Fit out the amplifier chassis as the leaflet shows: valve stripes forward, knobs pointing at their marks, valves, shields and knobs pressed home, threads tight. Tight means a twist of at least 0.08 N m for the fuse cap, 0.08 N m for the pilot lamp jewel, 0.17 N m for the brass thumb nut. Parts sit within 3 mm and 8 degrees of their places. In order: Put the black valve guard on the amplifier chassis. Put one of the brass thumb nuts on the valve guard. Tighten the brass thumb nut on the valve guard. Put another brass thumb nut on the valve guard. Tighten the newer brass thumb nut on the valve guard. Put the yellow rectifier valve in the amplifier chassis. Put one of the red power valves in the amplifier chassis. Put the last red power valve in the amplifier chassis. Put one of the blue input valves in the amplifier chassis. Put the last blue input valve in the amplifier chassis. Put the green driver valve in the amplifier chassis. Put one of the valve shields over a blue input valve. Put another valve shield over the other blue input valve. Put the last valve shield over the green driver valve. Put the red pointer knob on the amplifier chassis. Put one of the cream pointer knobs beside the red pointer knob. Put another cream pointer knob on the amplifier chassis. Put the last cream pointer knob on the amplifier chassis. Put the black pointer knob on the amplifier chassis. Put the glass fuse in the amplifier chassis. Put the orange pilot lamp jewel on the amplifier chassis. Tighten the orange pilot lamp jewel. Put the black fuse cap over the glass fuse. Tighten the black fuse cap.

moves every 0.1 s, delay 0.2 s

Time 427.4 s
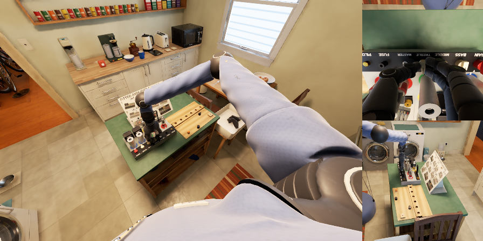C549 R452694374500600501420501440008t500485677i515516679m485516678e552564387 E483549

Rt500491500i500506500m500505500
Ri500504500
Rt500498500
hold
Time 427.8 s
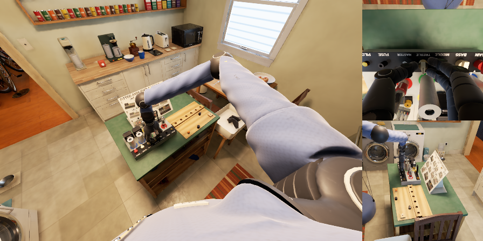C549 R452695374500600501420501440023t500477676i515522678m485522678e552564386 E483549

R502497499
R502491499
R501479499e490488500
R501465499e493479501
R502451500e497470501
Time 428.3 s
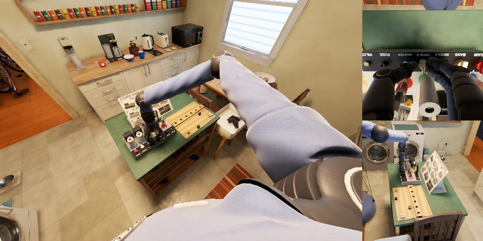C549 R452693374500600501420501440024t500476676i515522678m485522678e552563386 E483549

R504443501500501500500
R513444510500505500500
R528458523499512499500
R542479533499518499500e526475498
